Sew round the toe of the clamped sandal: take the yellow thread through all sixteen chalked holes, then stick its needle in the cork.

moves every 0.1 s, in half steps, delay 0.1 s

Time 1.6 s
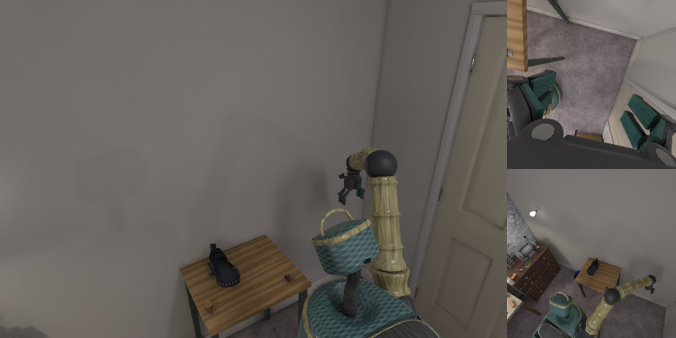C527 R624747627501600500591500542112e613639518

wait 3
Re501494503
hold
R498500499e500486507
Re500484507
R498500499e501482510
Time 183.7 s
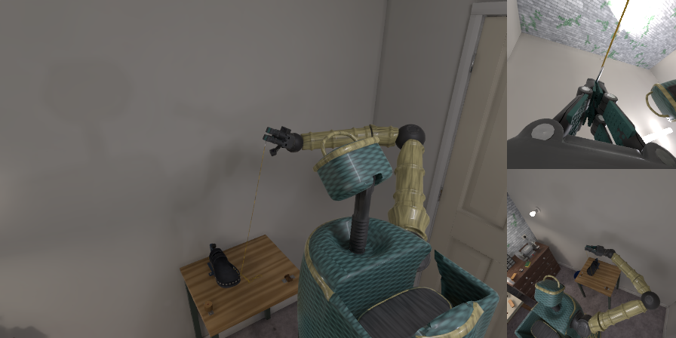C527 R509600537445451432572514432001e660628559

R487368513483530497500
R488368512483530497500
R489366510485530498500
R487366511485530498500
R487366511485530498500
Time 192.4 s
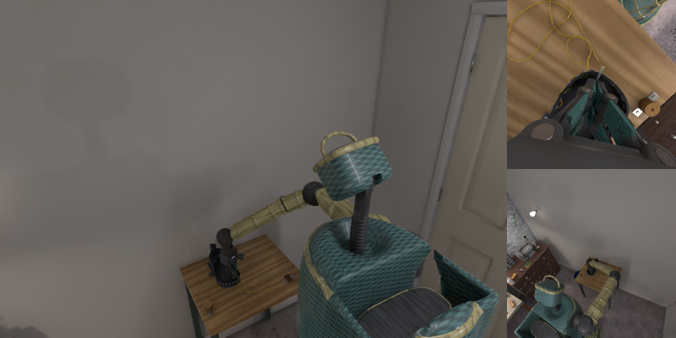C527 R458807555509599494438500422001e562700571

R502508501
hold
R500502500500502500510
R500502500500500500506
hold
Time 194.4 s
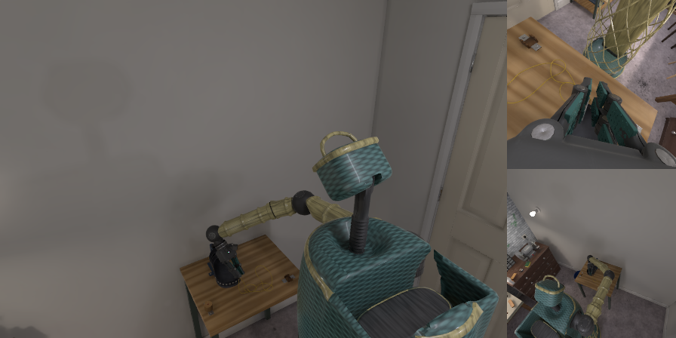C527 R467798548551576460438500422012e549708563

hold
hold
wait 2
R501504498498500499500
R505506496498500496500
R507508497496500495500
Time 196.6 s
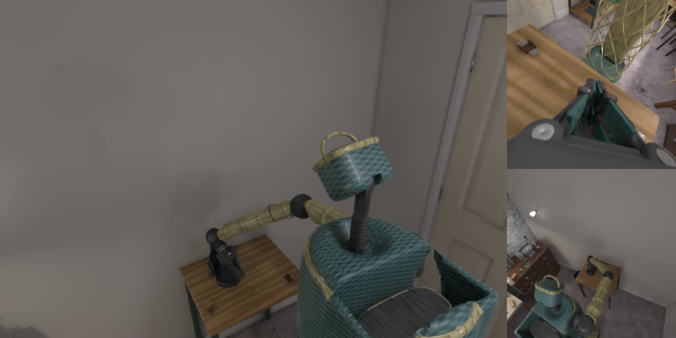C527 R469800547554573457438500422001e548710562

R513488489512500514500
R519484488516500519500
R526482483517500522500
R534486479517500522500
R538494472513500517500
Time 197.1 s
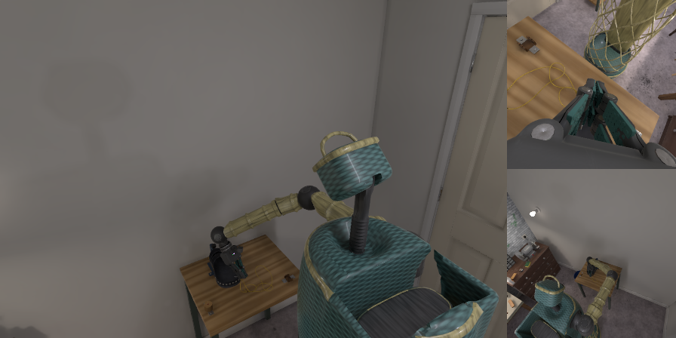C527 R474797543542585468438501421001e562700571

R539502470505500510500e550492521
R527514479
R511522490500502500500
R502520497
R498512499
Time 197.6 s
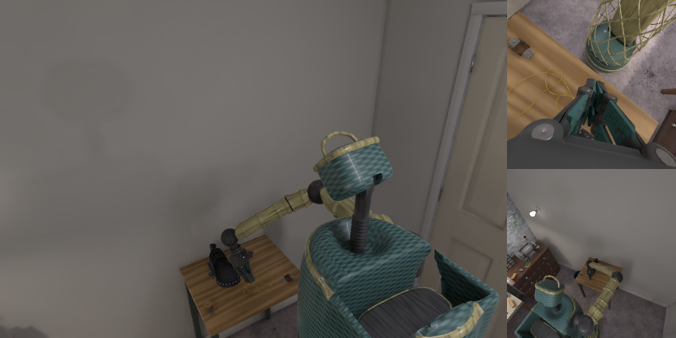C527 R481800538536589472437501422001e568700574

hold
hold
R499500502
hold
hold
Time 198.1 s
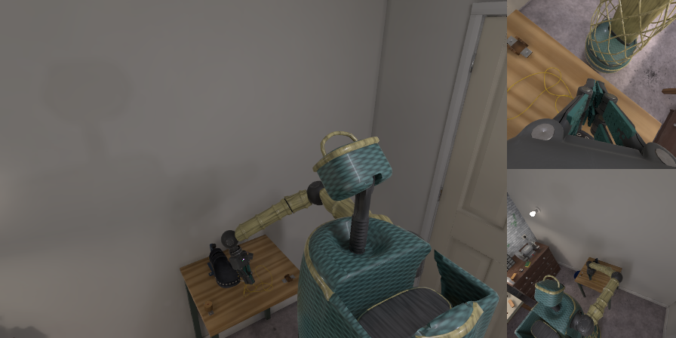C527 R480801538536589472437501422001e568700573

hold
hold
R500500500501500503500
R498502499503500507500
R497506498506500509500
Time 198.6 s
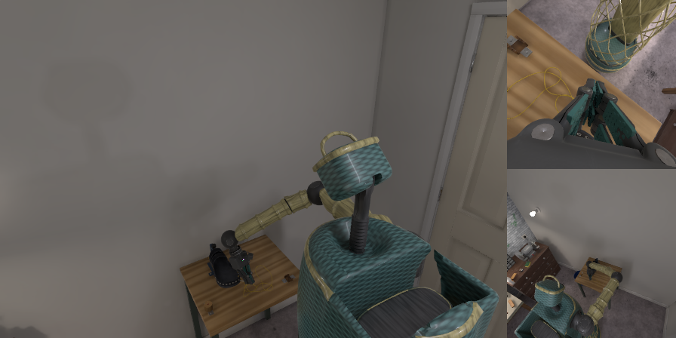C527 R480801538534590473437500422001e569700574

R498510499510500511500
R497510501509500512500
R496510502509500512500
R496510502510500511500
R495508504506500509500
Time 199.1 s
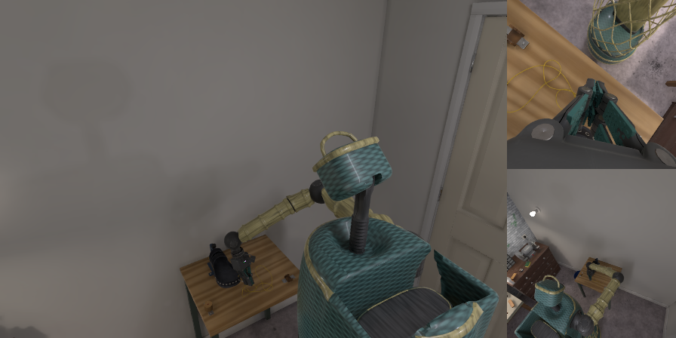C527 R479804539525595481437500422001e571698575

R495508504505500508500
R494506506506500506500
R494506506506500506500
R492504505
R492504505501500503500
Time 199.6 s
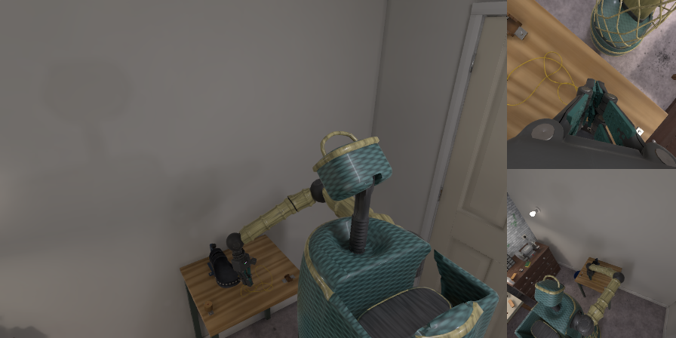C527 R478806540520597485437500422001e572698575

R491502506502500501500
R491500506
R491500506
R491500506
R491502506
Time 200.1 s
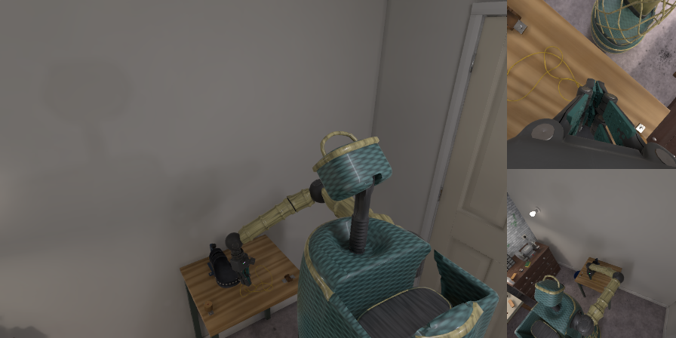C527 R475806542519597485437501422001e571699575

R491502506
R491502506
R491500506
R491500506
R492500505
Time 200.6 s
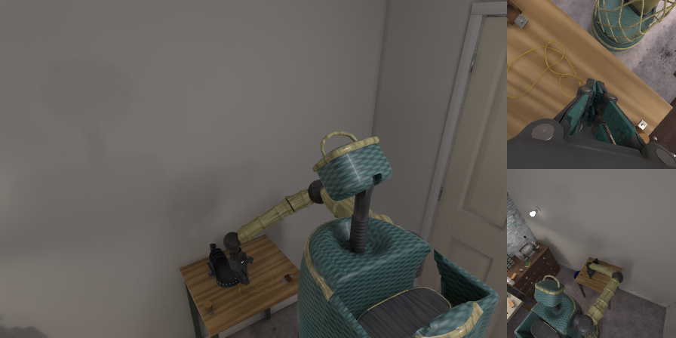C527 R473806544519597485437501422001e569699574

hold
hold
R500500500
hold
R500500500500500500510
R500500500500500500506
